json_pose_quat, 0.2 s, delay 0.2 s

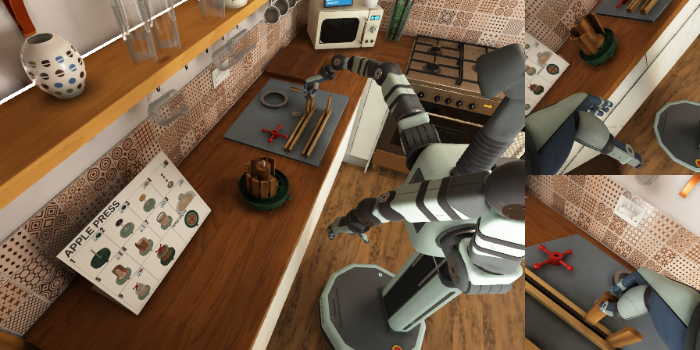R 384 -705 142, 15 30 -94, 93 -37 3, 0, tips 12 29 104, 14 47 106, 6 36 57, -9 34 51. L 303 53 161, -40 5 -92, -80 47 37, 81, tips 13 10 103, 18 -89 104, 3 -89 105, -11 -90 102. Base. Camera 537 508 941, 4 -66 -75, -100 -5 -1
{"right": {"position": [0.384, -0.705, 0.142], "rotation": [0.083, -0.815, -0.554, -0.148], "gripper": 0.000, "thumb": [0.012, 0.029, 0.104], "index": [0.014, 0.047, 0.106], "middle": [0.006, 0.036, 0.057], "ring": [-0.009, 0.034, 0.051]}, "left": {"position": [0.303, 0.053, 0.161], "rotation": [0.160, 0.500, -0.842, -0.127], "gripper": 0.081, "thumb": [0.013, 0.010, 0.103], "index": [0.018, -0.089, 0.104], "middle": [0.003, -0.089, 0.105], "ring": [-0.011, -0.090, 0.102]}, "base": [0.000, 0.000, 0.000]}

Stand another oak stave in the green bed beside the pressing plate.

{"right": {"position": [0.420, -0.629, 0.161], "rotation": [0.083, -0.818, -0.550, -0.148], "thumb": [0.014, 0.038, 0.101], "index": [0.015, 0.037, 0.103], "middle": [0.006, 0.037, 0.054], "ring": [-0.009, 0.035, 0.049]}, "left": {"position": [0.303, 0.054, 0.161], "rotation": [0.160, 0.499, -0.842, -0.126]}}
